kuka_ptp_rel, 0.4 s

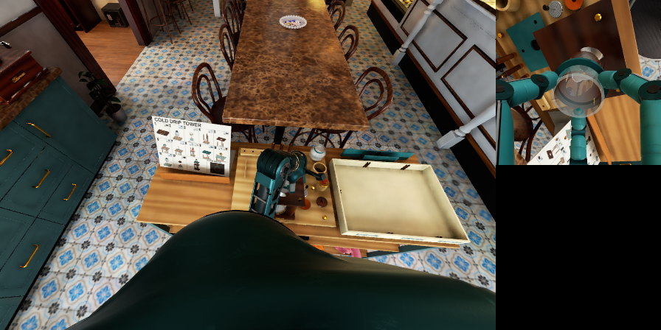R joints 27 9 137 -29 -100 -155, 371 -216 341, 13 -14 -98, -37 91 -18, 51, tips 0 -34 151, 29 17 151, -29 17 152. Torso joints 836. Base. Head -11 59. Camera 97 -13 935, 51 -10 -85, -19 -98 0

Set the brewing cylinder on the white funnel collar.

PTP_REL {A1 0.45, A2 1.34, A3 -2.73, A4 0.38, A5 -1.69, A6 -0.87}
GRIP(35.7)
SET_middle({middle_x 0.0, middle_y 0.0, middle_z -1.0})
